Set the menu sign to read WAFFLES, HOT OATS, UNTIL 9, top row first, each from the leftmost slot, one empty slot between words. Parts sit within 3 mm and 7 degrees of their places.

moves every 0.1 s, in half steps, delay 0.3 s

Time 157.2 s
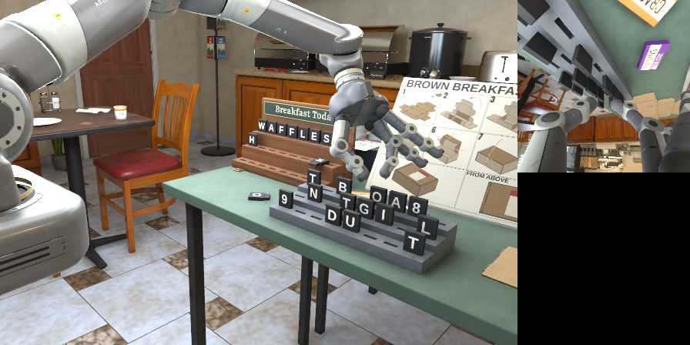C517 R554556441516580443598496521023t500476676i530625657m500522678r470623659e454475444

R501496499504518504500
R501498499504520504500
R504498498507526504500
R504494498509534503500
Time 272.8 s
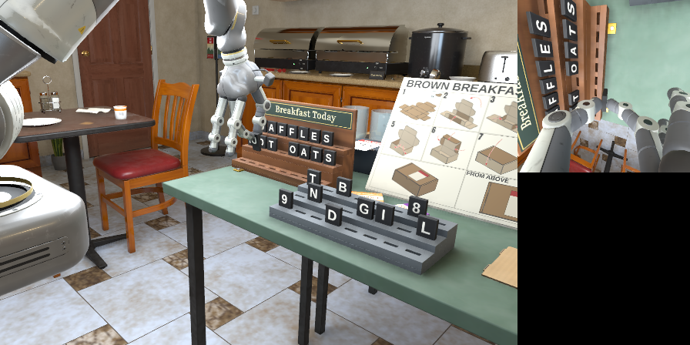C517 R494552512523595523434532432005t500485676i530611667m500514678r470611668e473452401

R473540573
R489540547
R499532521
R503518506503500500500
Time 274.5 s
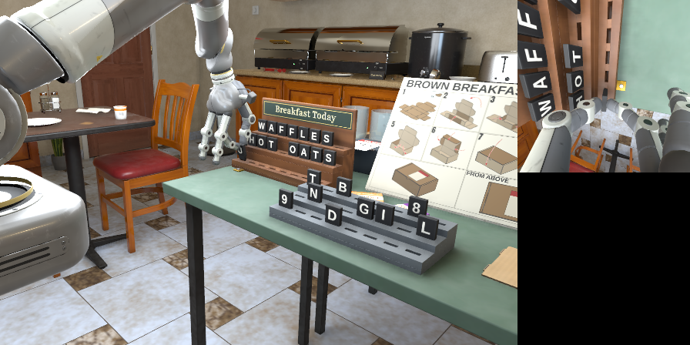C517 R485566537522595521431530434005t500485676i530611667m500514678r470611668e471470428

R503506506507500493500
R504504507512500487500
R504500504
R503500500503500497500
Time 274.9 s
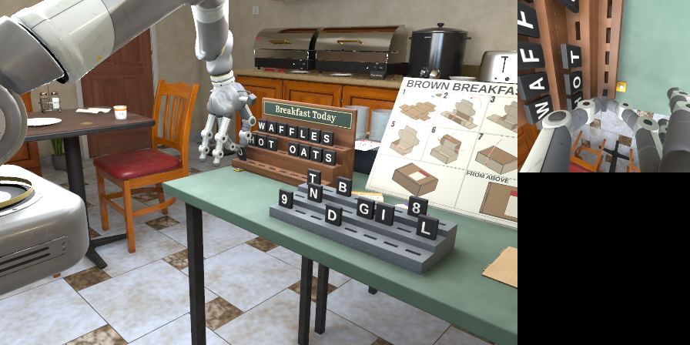C517 R486567537522595522432531434005t500486676i530611667m500514678r470611668e471471428

hold
hold
R500500500t500502499m500495498
R500502500t500501500m500498500
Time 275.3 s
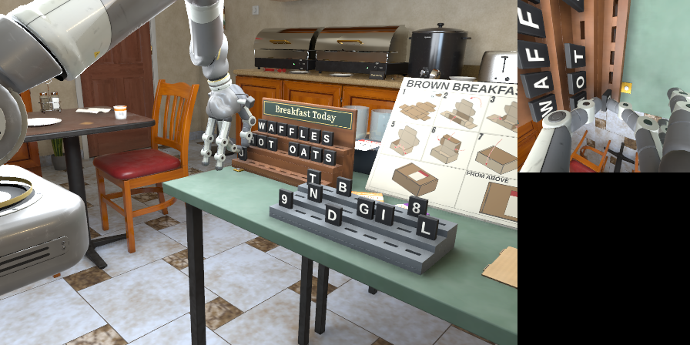C517 R487568538528592527434539436005t500485676i530611667m500514678r470611668e469468428

R500502500t500499500m500501500
R500502500t500498500m500502500
R499498499t500496500m500504500
R496490496t500495500m500504500
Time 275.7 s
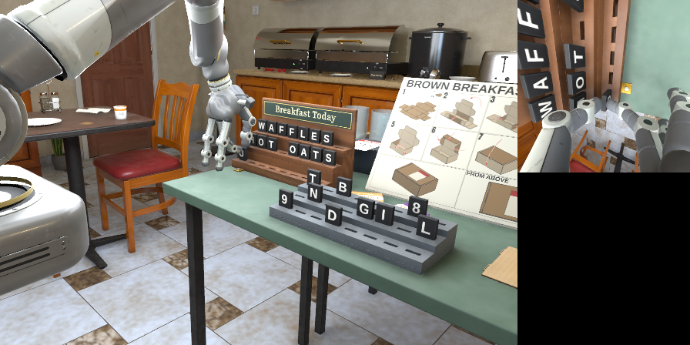C517 R487568538528592527434539436006t500485676i530611667m500514678r470611668e469468428

R493478490t500492500i500507495m500506500r500507495
R492468485i500510493r500510493
R499466469i500511492r500511492e504472466
R510466452i500507494r500507494
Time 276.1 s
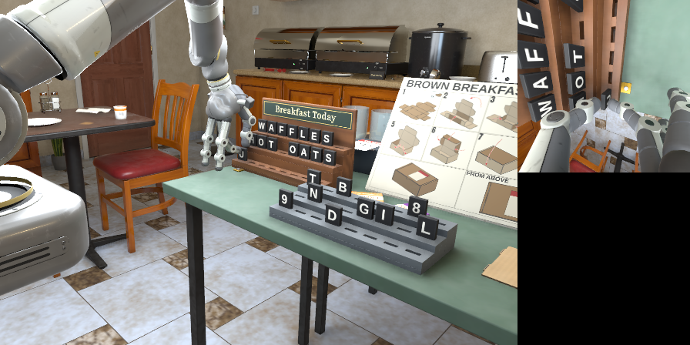C517 R486567538528592527434539436012t500482676i530611667m500518679r470611668e469467427

R525470435i500504497r500504496
R533476424499500501500i500502498r500503497
R541482415497498503500i500504497r500505496
R546486409i500502498
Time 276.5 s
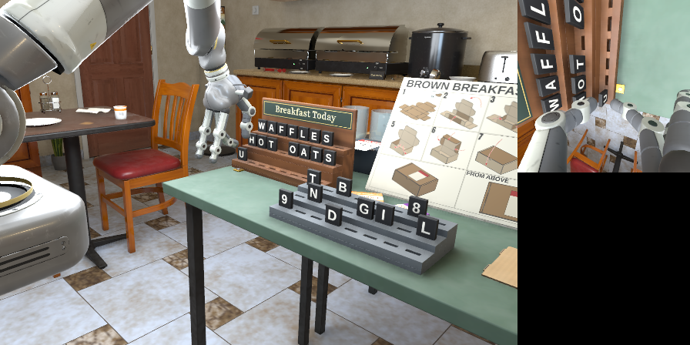C517 R486560531528592527434539436022t500476676i530622659m500522679r470622660e469461420

R550488405497500503500e514472420
R549488406497500503500r500501499
R550490408497498503500i500502498
R549488406496498504500
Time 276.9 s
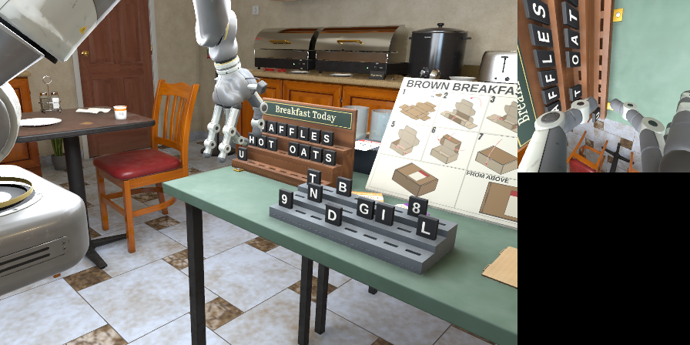C517 R495556512527592527434538435023t500476676i530625657m500522679r470623658e471451404

R550488405
R552490406497500503500
R550490408497500503500e500492426
R550490408e500496426
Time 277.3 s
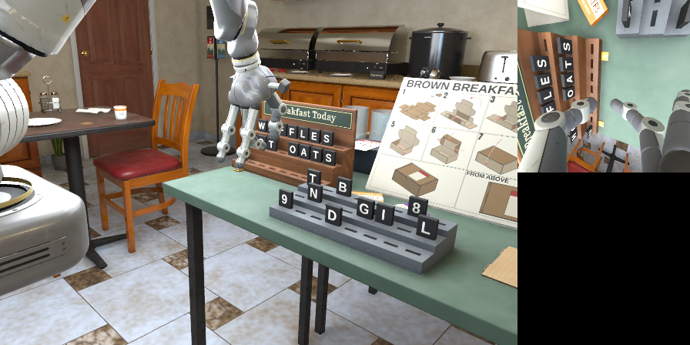C517 R506553491525593526434536434023t500476676i530622659m500522679r470625657e472446386

R550494405497498503500
R549502409
R542522419
R535538437499500501500
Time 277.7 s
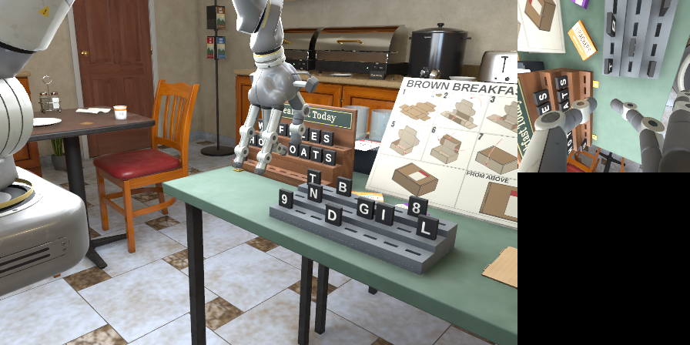C517 R516551473524594525434535433023t500476676i530622659m500522679r470625657e471443369

R520542461
R508538486
R501524496
R500510500
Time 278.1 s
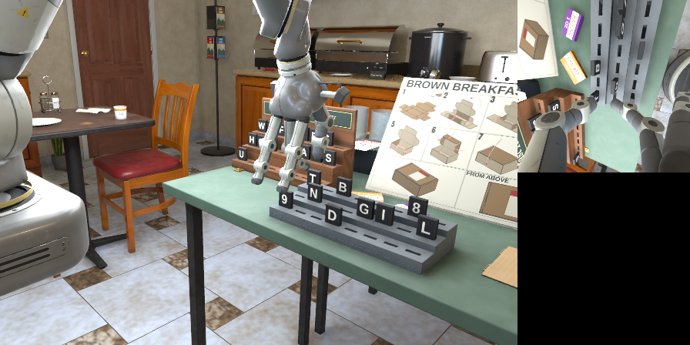C517 R526555452523594524434533432023t500476676i530622659m500522679r470625657e472444357

hold
hold
hold
R500516500t500505500m500494500
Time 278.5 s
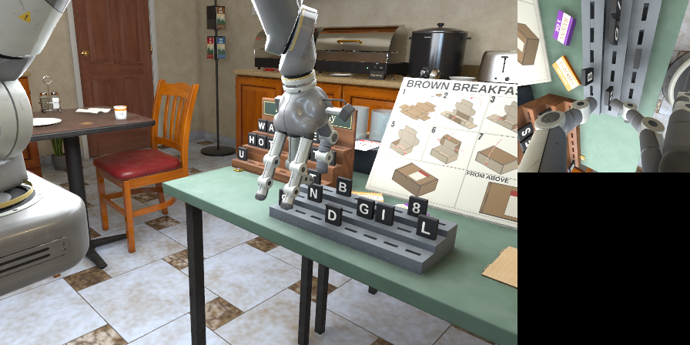C517 R528561450522594524434533432023t500476676i530622659m500522679r470625657e474446357

R500528500499500499500
R500526500t500505500m500494500
R499516499t500505500m500494500
R499508499t500505500m500494500
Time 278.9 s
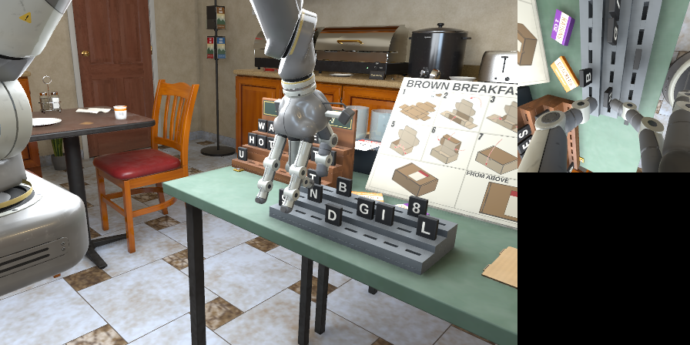C517 R528562450523595524434533432021t500476676i530622659m500521679r470625657e475446357

Rt500505500m500494500
Rt500501500m500498499
Rt500503498i500501499m500494497r500497502
Rt500503498i500498502r500495505
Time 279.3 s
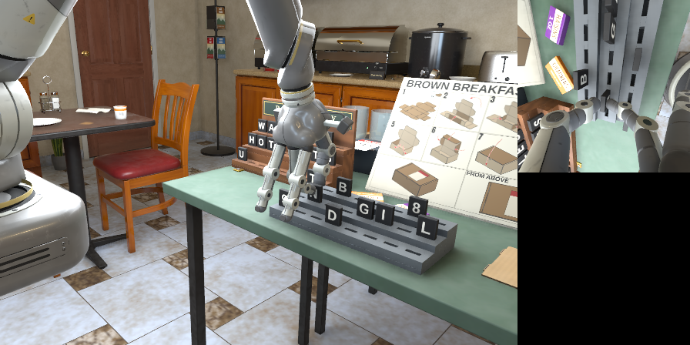C517 R527566450523595523434533432008t500483676i530622659m500514679r470625657e476447359

Rt500505498i500497503m500493497r500493506
R500498500i500497503r500492506
R500490500
R500480500
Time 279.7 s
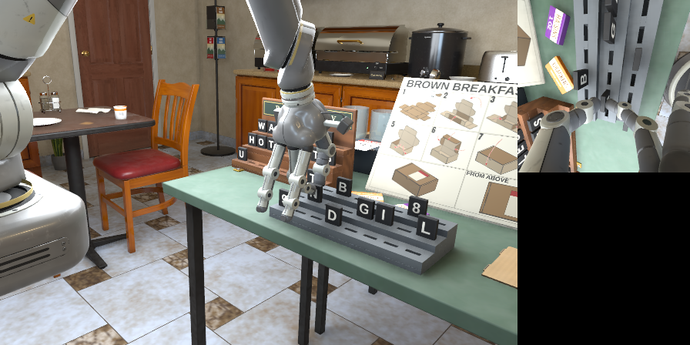C517 R527566450523595523434533432007t500483676i530620661m500513678r470621660e476447359

R501464499t500504499i500499501r500496503
R500446503
R493436516
R483436533
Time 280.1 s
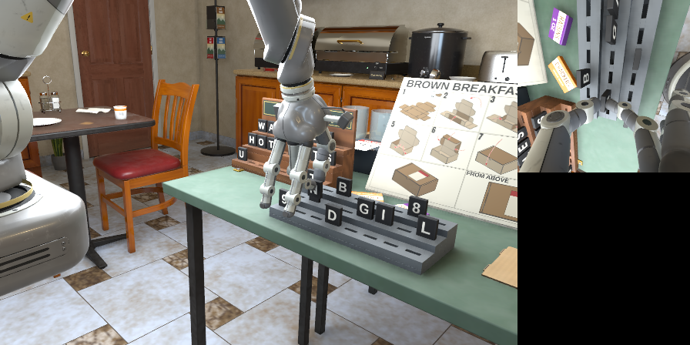C517 R527563450523595523434533432006t500483676i530616664m500513678r470614665e475446358

R471452560e494492530
R461474583
R455494595
R453504598500502500500
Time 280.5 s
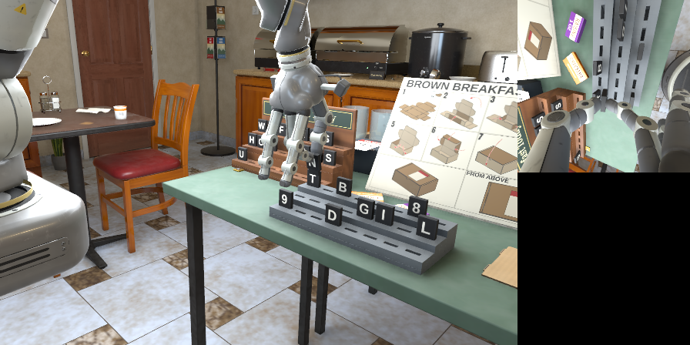C517 R525549455523594523434533432005t500484676i530617664m500512678r470611668e469442358

R453508598
R454510596
R452512595
R452512595
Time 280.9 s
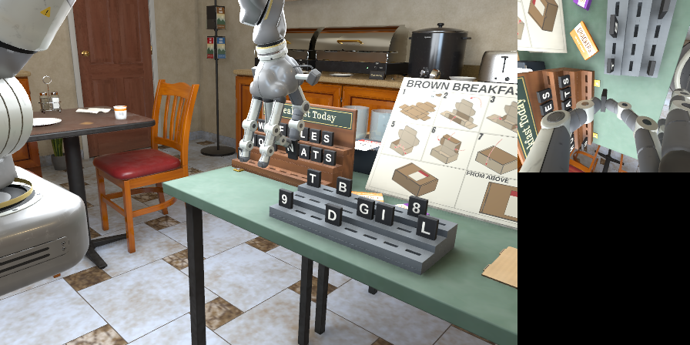C517 R515548476523595523433532433005t500484676i530617664m500512678r470611668e471443372

R453510598e508530576
R454512596
R455514595
R455520595
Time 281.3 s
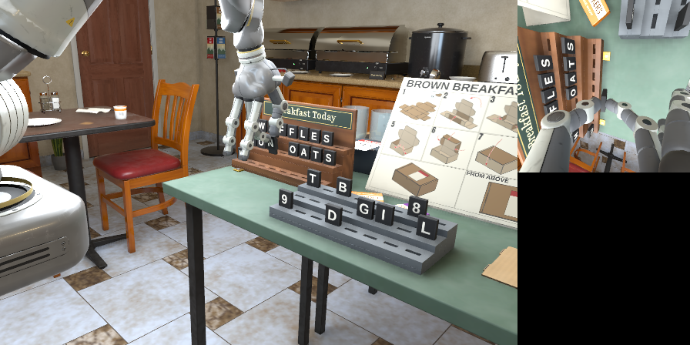C517 R504551498523595522433532433005t500484676i530617664m500512678r470611668e473448390

R464530589
R473540579
R488542551
R498536526
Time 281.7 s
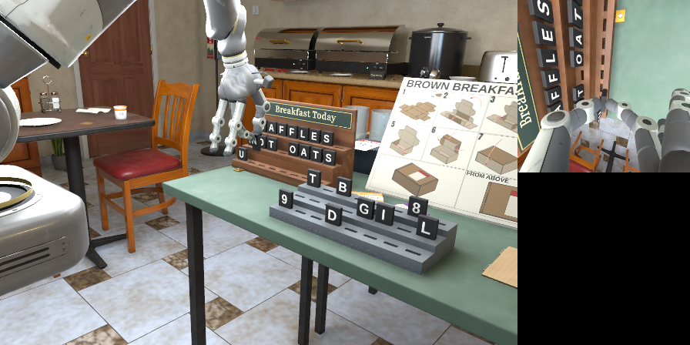C517 R495554517523595522433532433005t500484676i530617664m500512678r470611668e473456409

R504522507
R503510500
hold
hold
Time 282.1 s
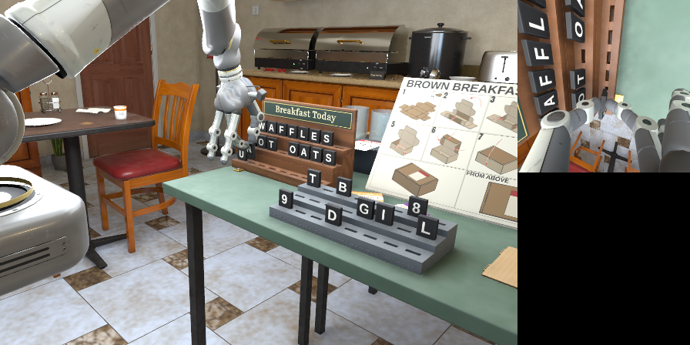C517 R492564530523595522433532433005t500484676i530617664m500512678r470611668e473465421

R501500501
hold
hold
R500506500499502501500
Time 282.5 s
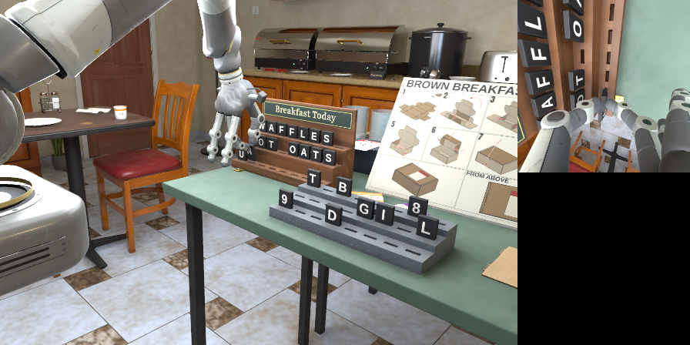C517 R492564530523595523433532433005t500484676i530617664m500512678r470611668e473465421

R500512500497502503500
R500512500
R501508499
R500504500
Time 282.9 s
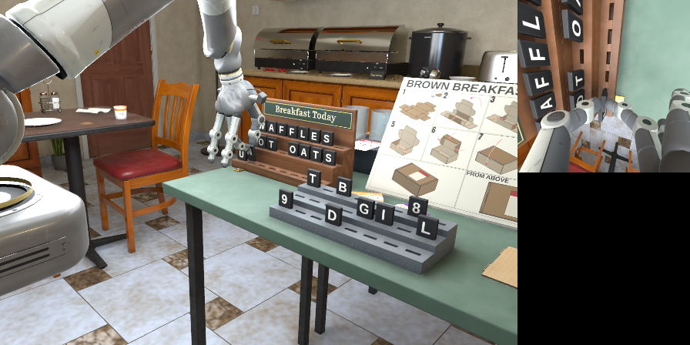C517 R492565530523595522433532433005t500484676i530617664m500512678r470611668e473466422

R501504501
R506504505507500493500
R507504507512500487500e496488493
R503502503510500493500e498492493
